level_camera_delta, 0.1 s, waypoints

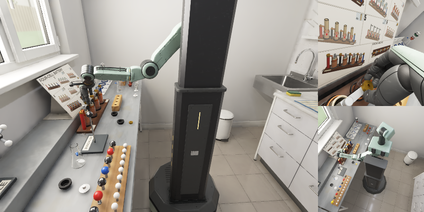R -478 464 1023, -3 100 5, -53 -5 85, 16, tips 17 39 148, 31 76 150, 8 73 149, -14 51 67. Base. Camera 627, 0 44 90, 100 -1 0

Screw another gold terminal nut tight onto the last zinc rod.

R497500498500500500487t499500500i501499500m500502501r500499500 B500500500
